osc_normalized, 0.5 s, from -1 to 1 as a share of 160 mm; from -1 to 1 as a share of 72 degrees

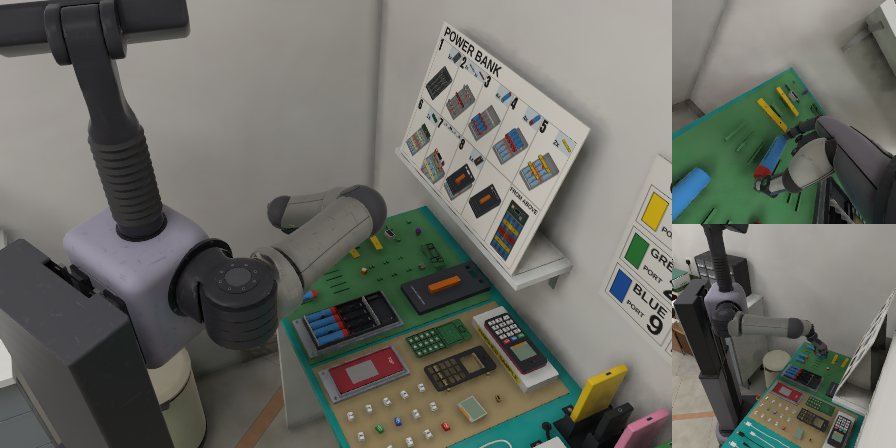R 504 40 35, 0 0 -100, 88 -48 0, 40, tips 12 3 105, 13 75 106, 5 37 59, -8 34 52. Base. Camera -285 -596 1052, 59 45 -67, 61 -79 0

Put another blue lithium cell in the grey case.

[-0.321, -0.531, 0.109, 0.000, 0.000, 0.000, 0.37, 0.000, 0.000, 0.000, 0.000, -0.007, -0.002, 0.000, 0.000, -0.015, 0.000, 0.000, -0.016, 0.000, 0.000, 0.000]
